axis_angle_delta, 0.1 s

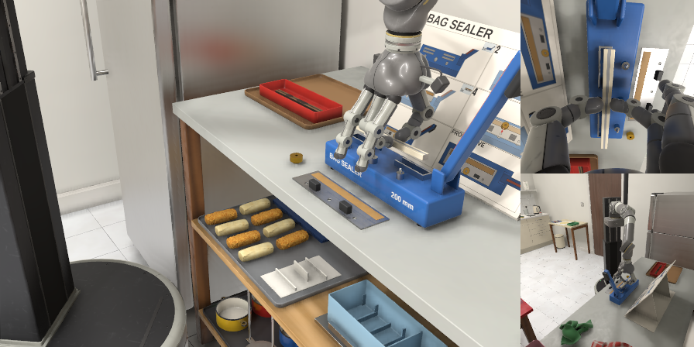R 779 -173 93, 0 0 -100, -80 -60 0, 8, tips 0 -18 157, 30 95 176, 0 14 159, -30 95 176. Base. Camera 666 -1195 547, -11 88 -46, 99 12 -1

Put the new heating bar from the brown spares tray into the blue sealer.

position: 0.1 0.1 -0.2; rotation: 0.67 -0.37 -0.65 0.6; gripper: 0.0; thumb: 0.0 0.6 -0.3; index: 0.0 0.0 0.0; middle: 0.0 -1.0 -0.5; ring: 0.0 0.0 0.0
base: 0.0 0.0 0.0
